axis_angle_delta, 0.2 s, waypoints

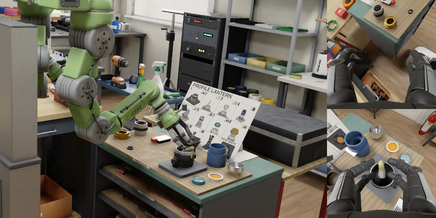R 495 -278 129, 41 -53 -74, -78 -62 1, 28, tips 18 -22 147, 18 22 147, -18 22 146, -18 -22 146. L 339 348 201, 52 -37 -77, -76 -62 -22, 126, tips 18 74 147, 18 -74 147, -18 -74 147, -18 74 147. Base. Camera -718 -1423 744, 65 70 -28, 74 -66 8

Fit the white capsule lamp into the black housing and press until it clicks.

right position: 0.3 -0.3 0.4; rotation: 0.74 0.67 0.04 6.1; gripper: 2.9; thumb: 0.0 -0.1 0.0; index: 0.0 0.0 0.0; middle: 0.0 0.0 0.0; ring: 0.0 -0.1 0.0
left position: 0.1 0.0 0.0; rotation: 0.54 0.02 -0.84 0.3
base: -0.1 0.0 0.0
